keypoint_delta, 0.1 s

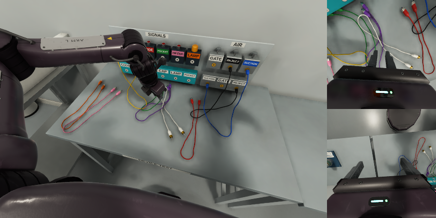R 442 201 112, 0 100 0, -97 0 24, 110. L -26 462 441, 21 94 26, 71 4 -71, 23. Base. Head 14 52. Camera 582, 0 79 61, 100 0 0

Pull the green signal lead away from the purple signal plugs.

R500500500 L470519484491504477498505483 B500500500 E500500
